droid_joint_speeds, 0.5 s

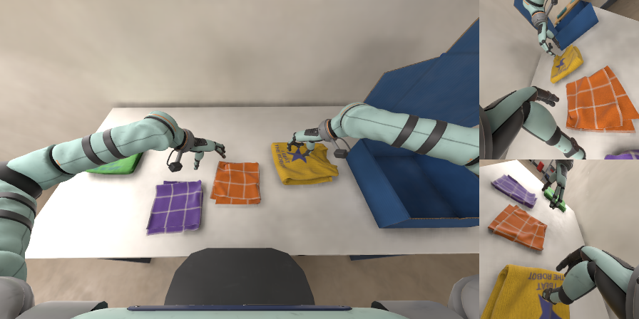R joints 64 75 -66 110 106 -50 -2, 478 -202 122, 0 0 -100, 50 87 0, 24, tips 13 14 105, 13 65 106, 5 37 64. L joints 57 58 -54 120 87 -68 29, 438 98 123, 0 0 -100, -50 87 0, 81, tips 13 11 103, 18 -89 104, 3 -89 105. Torso joints 250. Base. Head 0 48. Camera 132 0 566, 58 0 -82, 0 -100 0

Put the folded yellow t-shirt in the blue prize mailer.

[0.00, 0.00, 0.00, 0.00, 0.00, 0.00, 0.00, 0.00, 0.000, -0.044, -0.004, 0.010, 0.040, -0.004, -0.004, 0.100, 0.072, 0.00, 0.00, 0.00, 0.00, 0.00, 0.00, 0.00, 0.00, 0.000, 0.000, 0.000, 0.000, 0.000, 0.000, 0.000, 0.000, 0.000, 0.000, 0.000, 0.000, 0.000, 0.00, 0.00]
